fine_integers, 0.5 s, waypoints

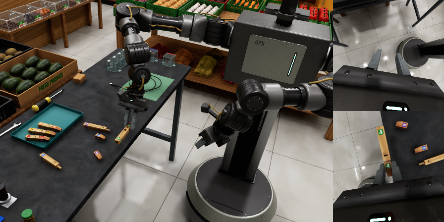R 493 -447 93, 40 2 -92, 1 -100 -1, 18. L 516 -137 152, -25 -43 -86, -87 50 0, 40. Camera 1297 1 843, -76 -28 -59, -39 92 7
49332,-44653,9306,-30604,-171,-6421,1765,51592,-13692,15230,13318,-23043,3543,3992

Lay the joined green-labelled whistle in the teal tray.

51736,-60108,8714,-30056,11775,-6364,0,51574,-13695,15234,13314,-23044,3544,3992
